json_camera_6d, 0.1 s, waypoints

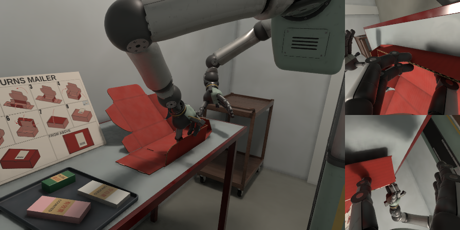R 189 0 1176, -2 80 -60, 94 -19 -28, 126, tips 0 -75 145, 23 74 147, 0 74 147, -23 74 147. L 74 63 1007, 36 52 77, -58 77 -26, 48, tips 0 80 142, 23 6 131, 0 14 133, -23 -74 147. Base. Camera 407, 6 -96 -28
{"right": {"position": [0.189, 0.000, 1.176], "rotation": [0.335, 0.572, 0.749, 0.942, -0.190, -0.276], "gripper": 0.126, "thumb": [0.000, -0.075, 0.145], "index": [0.023, 0.074, 0.147], "middle": [0.000, 0.074, 0.147], "ring": [-0.023, 0.074, 0.147]}, "left": {"position": [0.074, 0.063, 1.007], "rotation": [0.732, 0.354, -0.582, -0.578, 0.774, -0.257], "gripper": 0.048, "thumb": [0.000, 0.080, 0.142], "index": [0.023, 0.006, 0.131], "middle": [0.000, 0.014, 0.133], "ring": [-0.023, -0.074, 0.147]}, "base": [0.000, 0.000, 0.000]}

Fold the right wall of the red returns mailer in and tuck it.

{"right": {"position": [0.189, 0.001, 1.175], "rotation": [0.336, 0.577, 0.745, 0.942, -0.191, -0.277], "gripper": 0.126, "thumb": [0.000, -0.074, 0.145], "index": [0.023, 0.074, 0.146], "middle": [0.000, 0.074, 0.147], "ring": [-0.023, 0.074, 0.147]}, "left": {"position": [0.077, 0.072, 1.010], "rotation": [0.739, 0.335, -0.584, -0.546, 0.806, -0.228], "gripper": 0.049, "thumb": [0.000, 0.081, 0.143], "index": [0.023, 0.008, 0.132], "middle": [0.000, 0.014, 0.133], "ring": [-0.023, -0.074, 0.147]}, "base": [0.000, 0.000, -0.001]}
